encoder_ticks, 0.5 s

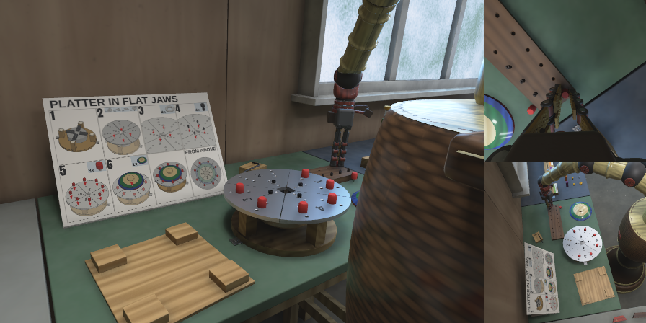R joints 28 71 10 54 0 45 -88, 707 -358 864, 0 0 -100, 86 -50 0, 17. Torso joints 414. Camera -98 412 1202, 85 -43 -32, -44 -90 3
2367,2856,2164,2662,2052,2556,1046,17,414

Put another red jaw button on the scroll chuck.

2364,2810,2170,2696,2052,2563,1043,14,414
